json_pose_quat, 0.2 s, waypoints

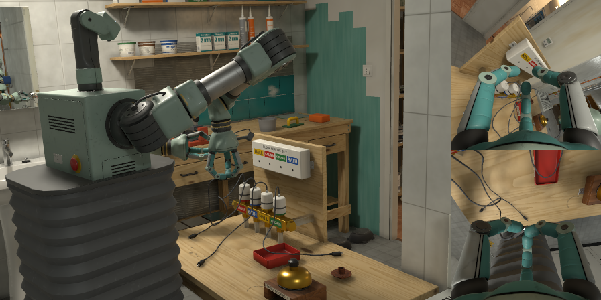R 378 -123 257, 5 -3 -100, -77 -64 -2, 6, tips 0 -15 134, 5 3 128, -10 9 131. L 558 146 291, 74 -67 -5, 0 -8 100, 25, tips 0 21 147, 18 -10 147, -18 -10 147. Base. Camera -637 -1254 662, 65 73 -20, 74 -67 -6
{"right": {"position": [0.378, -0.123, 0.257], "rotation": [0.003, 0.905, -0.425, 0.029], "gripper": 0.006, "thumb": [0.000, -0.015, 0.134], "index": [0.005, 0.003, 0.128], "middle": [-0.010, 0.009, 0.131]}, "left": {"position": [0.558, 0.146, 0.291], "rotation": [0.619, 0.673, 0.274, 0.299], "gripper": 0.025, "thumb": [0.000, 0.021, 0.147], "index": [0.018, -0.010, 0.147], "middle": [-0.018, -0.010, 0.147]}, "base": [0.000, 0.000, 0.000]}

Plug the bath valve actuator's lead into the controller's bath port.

{"right": {"position": [0.447, -0.112, 0.285], "rotation": [0.013, 0.970, -0.240, 0.037], "gripper": 0.000, "thumb": [0.000, -0.009, 0.130], "index": [0.005, 0.004, 0.128], "middle": [-0.007, 0.000, 0.127]}, "left": {"position": [0.562, 0.119, 0.302], "rotation": [0.638, 0.629, 0.317, 0.311]}}
